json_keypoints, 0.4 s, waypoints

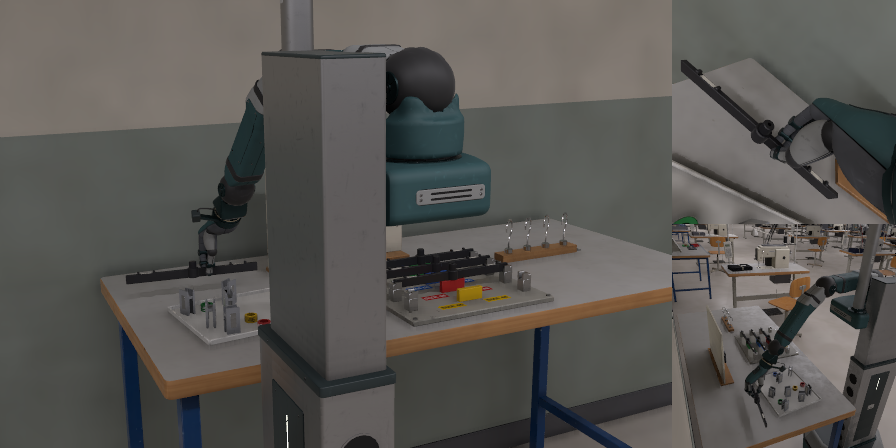R -91 698 63, -11 0 -99, -3 100 1, 2, tips 16 37 125, 21 56 125, 4 54 126. Base. Camera -546 -1083 593, 39 89 -23, 92 -40 -1
{"arm": {"points": [-77.6, 698.2, 182.5, -90.9, 687.1, 63.2, -91.7, 709.5, 63.3], "thumb": [15.6, 37.3, 124.5], "index": [20.8, 55.6, 125.3], "middle": [4.0, 53.9, 125.7]}, "base": [0.0, 0.0, 0.000]}

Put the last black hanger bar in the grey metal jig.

{"arm": {"points": [-58.0, 625.3, 231.2, -71.5, 615.5, 112.0, -72.2, 635.6, 112.1], "thumb": [16.9, 55.1, 118.2], "index": [20.1, 44.8, 121.2], "middle": [4.5, 46.5, 122.4]}, "base": [-0.4, 0.0, -0.001]}
